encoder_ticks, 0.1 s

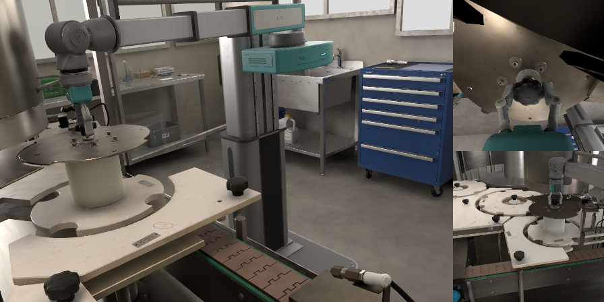R joints 76 238 239 0 -90 18, 285 -929 168, 0 0 -100, -100 7 0, 44. Torso joints 914. Camera 1140 -1210 371, -75 59 -32, 64 77 -8
2911,238,239,2050,1027,2257,44,914

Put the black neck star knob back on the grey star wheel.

2911,237,238,2053,1026,2519,34,914
